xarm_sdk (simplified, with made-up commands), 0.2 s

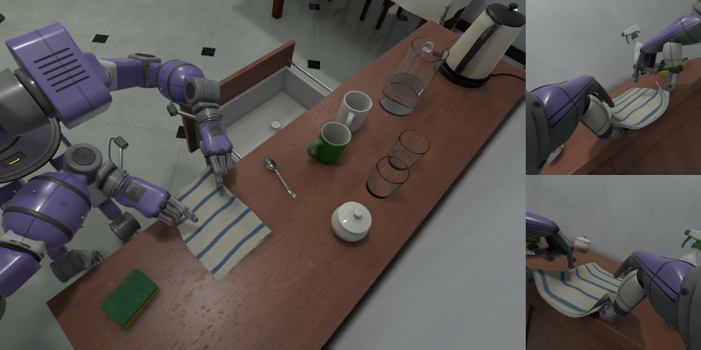R 425 214 882, 41 37 -83, 86 14 49, 48, tips 15 4 124, 15 91 126, 6 43 74, -10 40 66. L 404 331 874, 47 -34 -82, -80 24 -55, 28, tips 14 -17 124, 15 -76 125, 7 -44 74, -10 -40 66. Camera 728 101 1545, -32 41 -85, 70 71 8
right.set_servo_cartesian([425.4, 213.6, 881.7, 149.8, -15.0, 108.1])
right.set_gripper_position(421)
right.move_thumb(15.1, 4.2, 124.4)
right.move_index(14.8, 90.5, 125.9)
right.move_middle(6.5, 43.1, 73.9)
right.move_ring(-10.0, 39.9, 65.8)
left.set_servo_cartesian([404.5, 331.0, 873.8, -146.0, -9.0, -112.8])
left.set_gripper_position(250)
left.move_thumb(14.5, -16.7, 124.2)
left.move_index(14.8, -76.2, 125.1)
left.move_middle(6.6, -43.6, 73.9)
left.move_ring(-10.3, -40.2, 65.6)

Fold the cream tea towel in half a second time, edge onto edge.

right.set_servo_cartesian([422.1, 213.9, 879.7, 149.8, -16.0, 108.4])
right.set_gripper_position(305)
right.move_thumb(15.1, 15.5, 124.4)
right.move_index(14.8, 81.9, 125.4)
right.move_middle(6.5, 43.7, 73.5)
right.move_ring(-10.0, 40.4, 65.2)
left.set_servo_cartesian([401.8, 331.2, 872.5, -146.0, -9.0, -112.8])
left.set_gripper_position(206)
left.move_thumb(14.5, -20.5, 124.2)
left.move_index(14.8, -72.3, 125.1)
left.move_middle(6.6, -43.9, 73.1)
left.move_ring(-10.3, -40.0, 66.2)
